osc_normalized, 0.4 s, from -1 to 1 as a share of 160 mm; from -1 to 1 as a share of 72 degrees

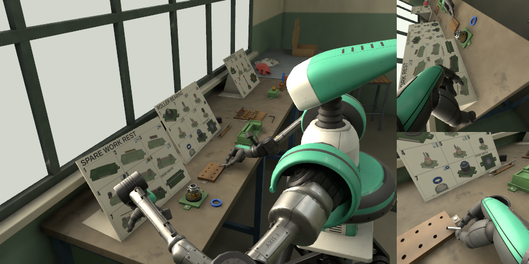R 448 -316 23, 58 41 -70, 62 -79 5, 0, tips 15 38 124, 16 56 126, 6 44 69, -10 41 62, -22 40 55. L 496 283 147, 42 7 -91, -2 100 6, 39, tips 15 -10 125, 15 -83 126, 6 -44 74, -10 -40 66, -22 -39 59. Base. Camera -14 896 782, 40 -81 -42, -90 -43 -3

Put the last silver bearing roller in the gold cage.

[-0.002, 0.002, 0.017, 0.000, 0.000, 0.000, 1.00, 0.000, 0.000, 0.000, 0.000, 0.000, 0.000, 0.000, 0.000, 0.000, 0.000, 0.000, 0.000, 0.000, 0.000, 0.000, 0.000, 0.000, 0.000, 0.000, 0.000, 0.000, 0.20, 0.000, 0.000, 0.000, 0.000, 0.000, 0.000, 0.000, 0.000, 0.000, 0.000, 0.000, 0.000, 0.000, 0.000, 0.000, 0.000, 0.000, 0.000]
